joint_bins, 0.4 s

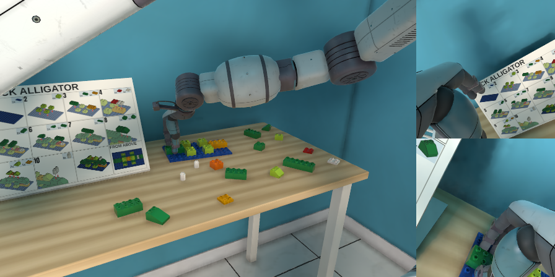R joints 60 17 -79 74 16 -68 81, 765 21 772, 4 0 -100, 98 -21 4, 25, tips 21 35 153, 30 80 154, 6 80 154. L joints 33 53 -3 112 50 -88 20, 633 450 1134, 0 0 -100, -100 0 0, 119, tips 21 14 152, 30 -130 154, 6 -130 154. Torso joints 562. Base. Camera -151 461 1199, 78 -50 -37, -53 -85 1

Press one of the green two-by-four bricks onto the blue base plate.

129 129 129 132 129 125 127 23 127 123 130 129 132 130 128 130 129 128 128 129 129 128 128 128 255 128 128 128 128 128 128 128 128 128 127 128 128 128
